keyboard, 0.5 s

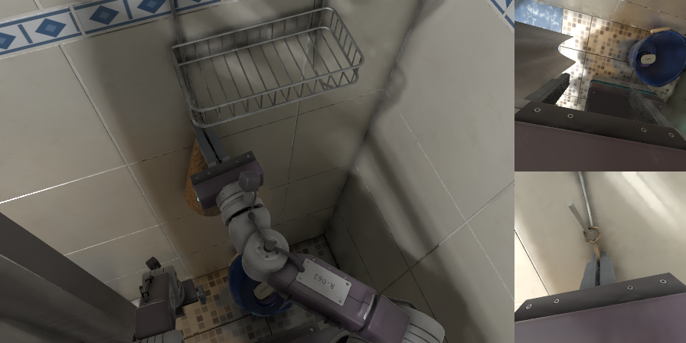R -99 650 426, -43 0 90, 90 0 43, 3. L -196 1171 207, 0 100 0, 94 0 33, 110. Camera 1689, 0 89 46, 100 0 0

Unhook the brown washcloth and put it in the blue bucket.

R> d7 r11 s18 x1
